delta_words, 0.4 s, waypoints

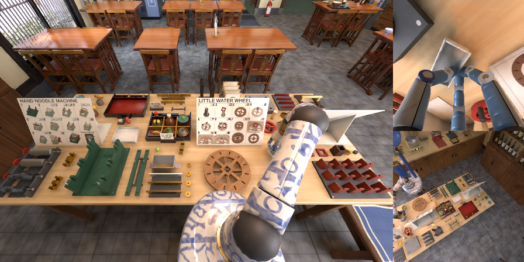R 468 788 513, 1 100 0, -36 1 93, 0, tips 0 -8 145, 5 4 146, -5 4 145. Base. Camera 825, 0 77 63, 100 0 0

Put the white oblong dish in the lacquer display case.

R left 12 up 129 near 6 ccw 3 open 43t500529478i467480463m534479464 B500500500
